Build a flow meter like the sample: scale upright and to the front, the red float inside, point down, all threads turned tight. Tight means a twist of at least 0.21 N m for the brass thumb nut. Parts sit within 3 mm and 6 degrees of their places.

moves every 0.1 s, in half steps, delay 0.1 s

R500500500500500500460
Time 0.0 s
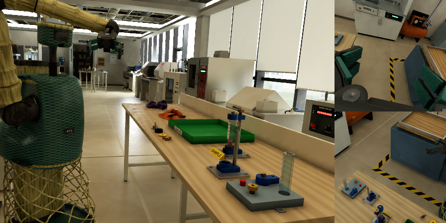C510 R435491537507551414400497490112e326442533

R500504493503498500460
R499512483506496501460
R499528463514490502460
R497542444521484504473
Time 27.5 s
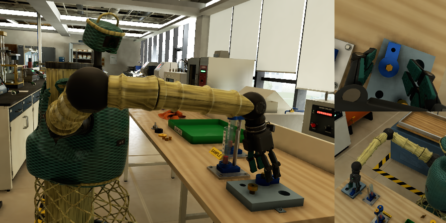C510 R586583464532594512533501405068e454518420

R504510502
R501502502
R499500503500498500460
R498500501500498500460
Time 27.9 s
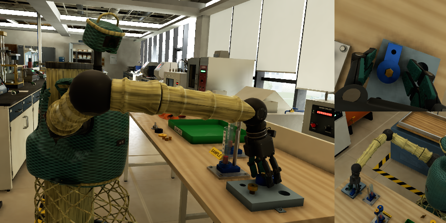C510 R587586465532594512533501405068e455520420

R500500500500500500460
hold
hold
R499498503500500500460
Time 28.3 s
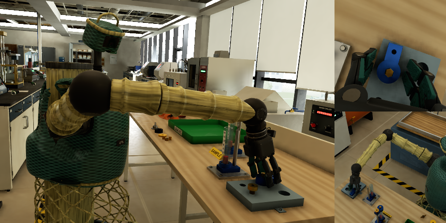C510 R587586465532594512533501406053e455520420

R500498500500500500460
R500498500500500500490
R500498500500500500490
R499500503500500500490
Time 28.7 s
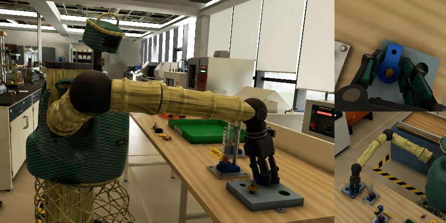C510 R587586465532594512533501406045e455520420

hold
hold
R500498500
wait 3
R498488501
R498474504
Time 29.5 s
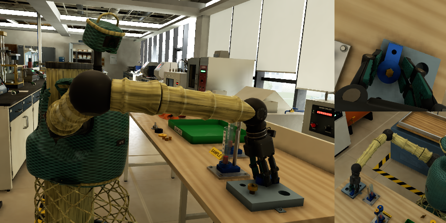C510 R587586465532594512533501406045e455520420

R492448510
R489426520
R480408531500502500500
R472402541
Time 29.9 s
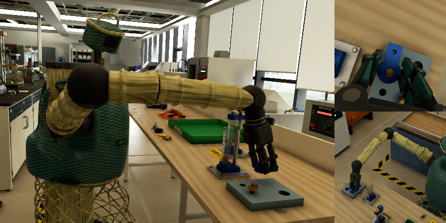C510 R585571468532594512533501405045e453513422

R467404547498502501500
R463408552500502500500
R459414560500504500500
R455418562e480460514
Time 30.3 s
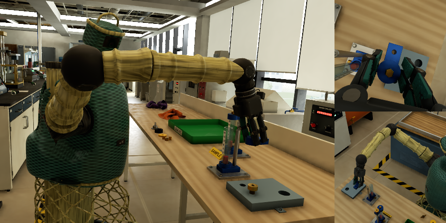C510 R578554478533594511531500405045e449504424

R453426569501502502500
R451440570501502502500
R455466565501502502500
R461488556
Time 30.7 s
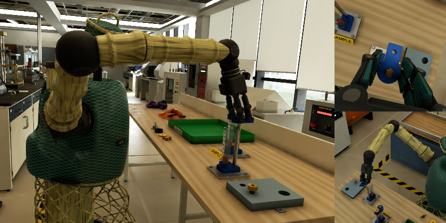C510 R568540492533594510529500404045e444495428

R476504536
R490510517
R496508505500502500500
hold
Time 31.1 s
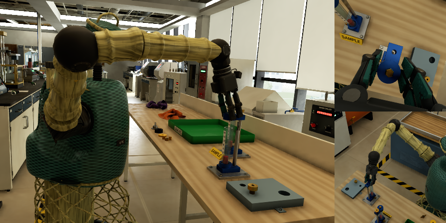C510 R563541499532594510529501404045e443493429

R500498500500500500500
hold
hold
R499502503
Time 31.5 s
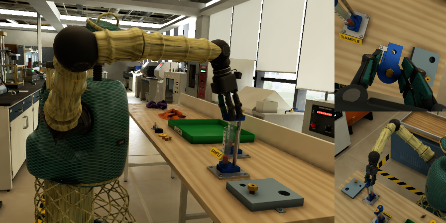C510 R563541499532594510528500404045e443493429

R499506503
R500512500
R500516500
R500520500
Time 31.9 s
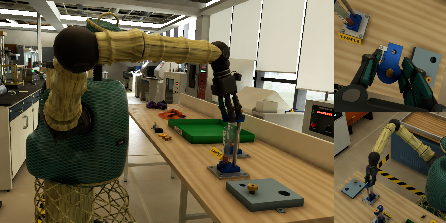C510 R563543499532594510528501404045e443493428

R500526500
R500528500
R498526501
R499518503
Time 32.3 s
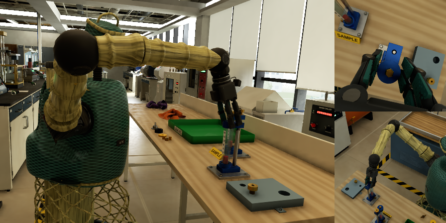C510 R563548499532594510528501404045e443495428

R501510502
R501504502
hold
hold
R500502500500500500518
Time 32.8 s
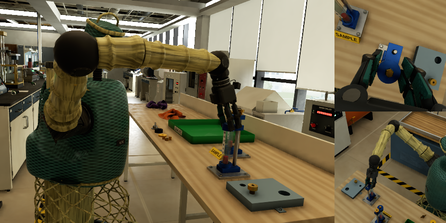C510 R563550499532594510528500404045e444495427

hold
hold
hold
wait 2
R497490499
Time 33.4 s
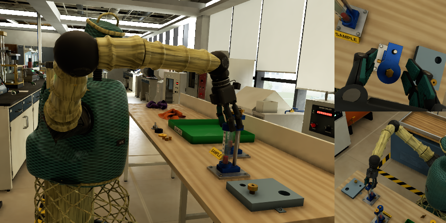C510 R563551499532594510528500404064e444496427

R493480500
R488464496
R484452491500498500486
R488456482498492501500
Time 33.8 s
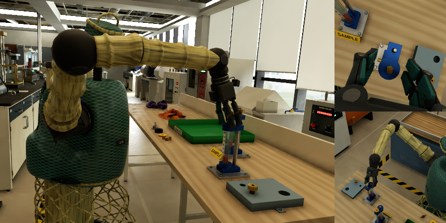C510 R562546498533594510528500404064e442494427

R492470471496484505500
R503488459493476507500
R509500450493470507500
R511508446491466508500
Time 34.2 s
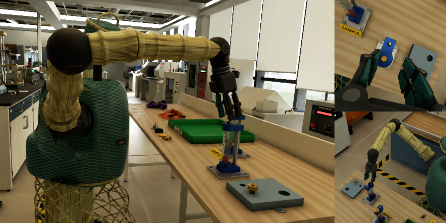C510 R560540492529595511539499408050e440495426

R511514446491466508500
R512522448491466508500
R511528446491466508500
R510532444491466508500
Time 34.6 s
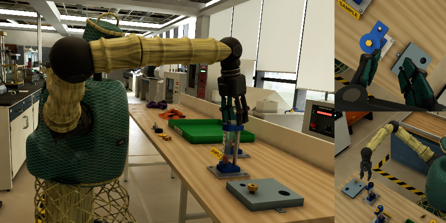C510 R563542480520597511561497421050e442500424

R511532446490466507500
R512530448488468508500
R511530446488468508500
R512534443491466508500
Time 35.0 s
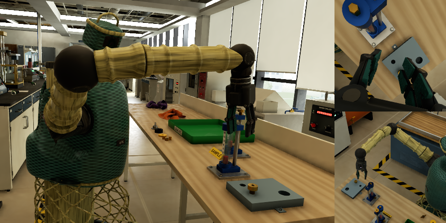C510 R565549468512599509579496439050e446506422

R511538442491466508500
R514548439491468508500
R515556437490472507500
R512564440492476506500
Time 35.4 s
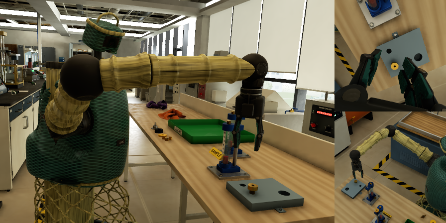C510 R568559454503600504593499463050e451513421

R510564447493480505500
R506548467497486502500
R504530485498492501500
R502512496
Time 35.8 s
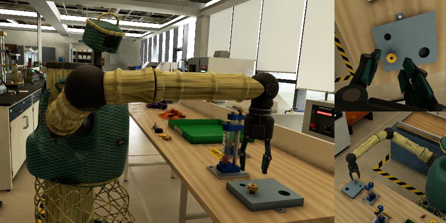C510 R570571445500600501597501475050e452517420

hold
hold
hold
R500512500
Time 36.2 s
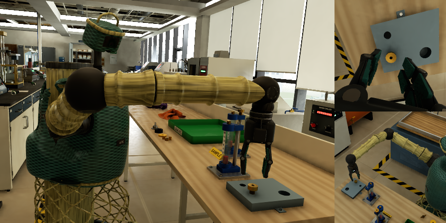C510 R570572444499600501597501477050e453518420

R502526499
R502542499e502524492
R503548501499500498500
R501540502
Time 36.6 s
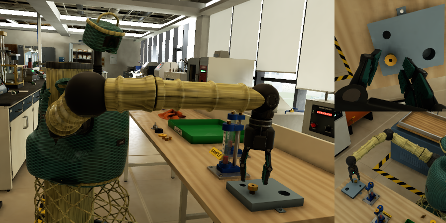C510 R571580444500600500597500477050e453522418

R501524502
R500510500
hold
hold
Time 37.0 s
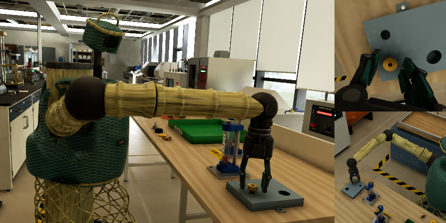C510 R571584444500600500597500477050e453523418

R499498503500500500460
R499498503500500500460
R501500502500500500460
R500500500498500501490
